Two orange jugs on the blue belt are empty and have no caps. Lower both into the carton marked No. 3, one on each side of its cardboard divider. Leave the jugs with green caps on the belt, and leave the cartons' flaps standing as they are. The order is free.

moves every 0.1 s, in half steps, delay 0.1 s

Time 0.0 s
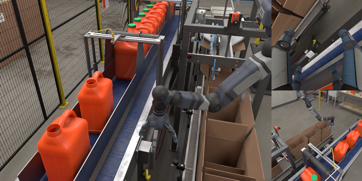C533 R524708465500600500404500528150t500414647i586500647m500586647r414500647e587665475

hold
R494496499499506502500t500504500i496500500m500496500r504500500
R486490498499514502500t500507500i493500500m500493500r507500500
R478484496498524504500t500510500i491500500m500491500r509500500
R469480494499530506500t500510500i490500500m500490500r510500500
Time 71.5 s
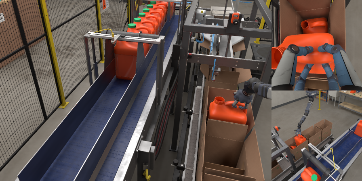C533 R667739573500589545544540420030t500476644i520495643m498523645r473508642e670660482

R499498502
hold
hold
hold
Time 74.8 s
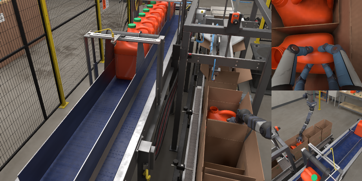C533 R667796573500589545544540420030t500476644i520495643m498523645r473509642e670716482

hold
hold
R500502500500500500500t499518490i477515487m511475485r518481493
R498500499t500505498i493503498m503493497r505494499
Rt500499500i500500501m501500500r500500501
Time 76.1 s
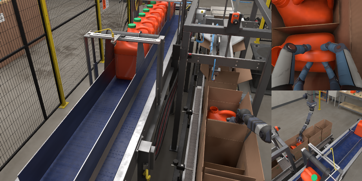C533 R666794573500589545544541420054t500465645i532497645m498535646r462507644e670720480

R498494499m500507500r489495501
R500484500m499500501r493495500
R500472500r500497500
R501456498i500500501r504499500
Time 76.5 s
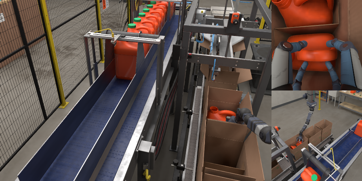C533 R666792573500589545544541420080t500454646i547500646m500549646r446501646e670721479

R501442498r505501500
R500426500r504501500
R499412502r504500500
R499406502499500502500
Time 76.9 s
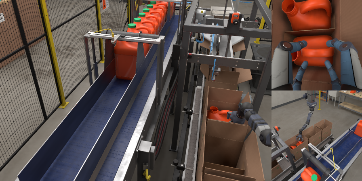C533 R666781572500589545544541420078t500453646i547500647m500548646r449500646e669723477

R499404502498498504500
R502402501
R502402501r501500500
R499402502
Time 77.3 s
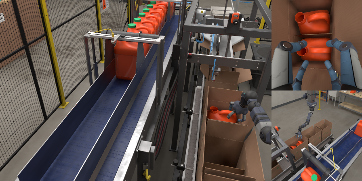C533 R666758572498589545544541420078t500453646i547500647m500547646r452500646e670720480

R499402502
R499402502496500500500
R499410502494500499500
R501444503
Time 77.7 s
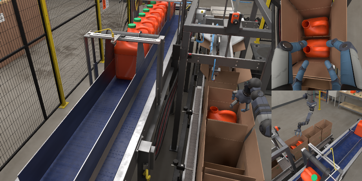C533 R666739572498589545544541420078t500453646i547500647m500547646r453500646e670712486

R500482500
hold
hold
hold
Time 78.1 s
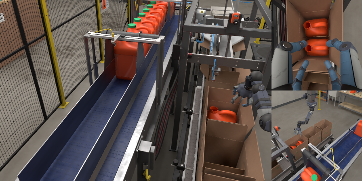C533 R666729572498590543544539419078t500453646i547500647m500547646r453500646e670708489

hold
hold
R500502500
hold
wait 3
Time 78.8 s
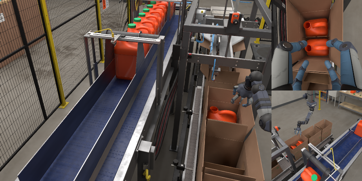C533 R666729573498590543544539419078t500453646i547500647m500547646r453500646e670708489

hold
hold
hold
hold
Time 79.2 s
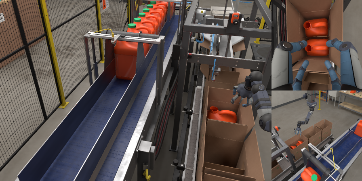C533 R666730573498590543544539419078t500453646i547500647m500547646r453500646e670708489

hold
hold
hold
hold
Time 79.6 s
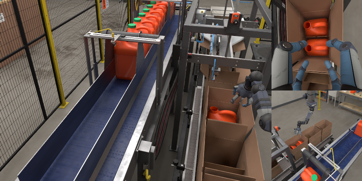C533 R666730572498590543544539419078t500453646i547500647m500547646r453500646e670708489

done
